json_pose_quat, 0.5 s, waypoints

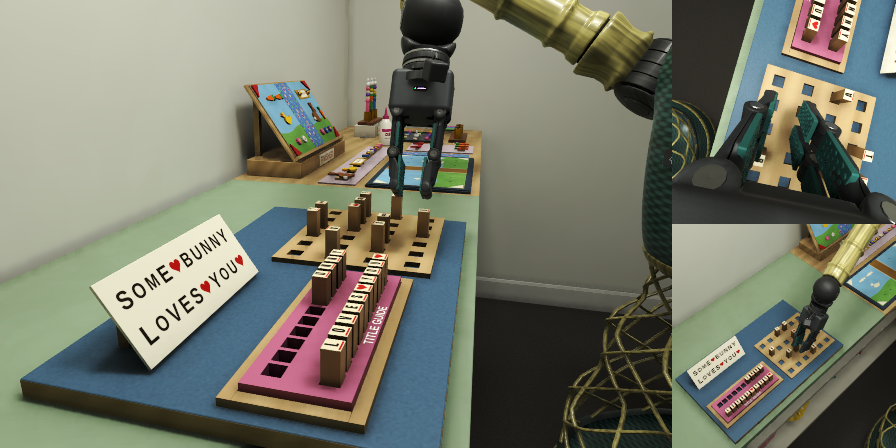R 656 60 888, 19 39 -90, 90 -43 1, 26. Camera 866 703 1036, -16 -94 -30, -99 16 1
{"arm": {"position": [0.656, 0.060, 0.888], "rotation": [0.113, -0.823, -0.524, -0.190], "gripper": 0.026}}

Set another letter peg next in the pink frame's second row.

{"arm": {"position": [0.627, 0.026, 0.865], "rotation": [0.115, -0.824, -0.523, -0.186]}}
